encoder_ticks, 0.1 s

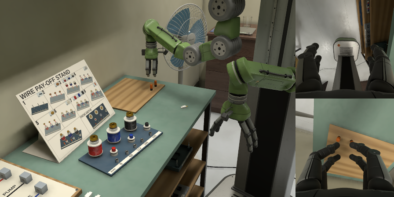R joints 93 -5 58 58 59 -146 -68, 59 -636 101, 1 1 -100, 83 56 1, 24, tips 18 -20 147, 18 20 146, -18 20 146, -18 -20 146. L joints -28 -42 96 54 128 138 -114, 387 34 125, 0 0 -100, 0 -100 0, 126, tips 18 74 147, 18 -74 147, -18 -74 147, -18 74 147. Torso joints 708. Base. Camera 1255 439 748, -65 -61 -45, -67 74 -3
3107,1995,2709,2708,2724,382,1276,24,18,-20,147,18,20,146,-18,20,146,-18,-20,146,1732,1571,3137,2661,3504,3613,747,126,18,74,147,18,-74,147,-18,-74,147,-18,74,147,708,0,0,2048

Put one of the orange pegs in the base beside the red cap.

3129,2039,2630,2724,2673,441,1194,24,19,-20,146,18,20,146,-18,20,146,-18,-20,146,1732,1571,3137,2660,3503,3613,746,126,18,74,147,18,-74,147,-18,-74,147,-18,74,147,708,0,0,2048
